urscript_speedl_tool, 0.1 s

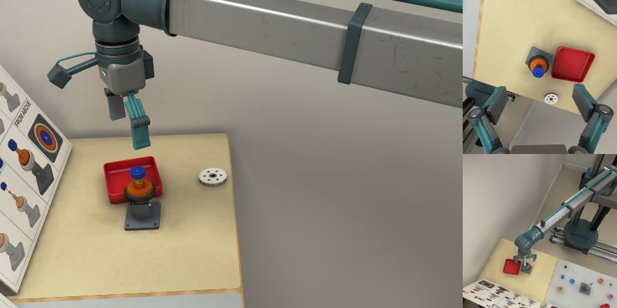R -170 460 783, 0 100 0, -49 0 87, 96. Camera 634, -1 54 84, 100 1 0

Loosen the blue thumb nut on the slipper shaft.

speedl(in_tool([-0.007, -0.006, 0.066, 0.02, -0.03, 0.62]), a=5)
rq_move(90)
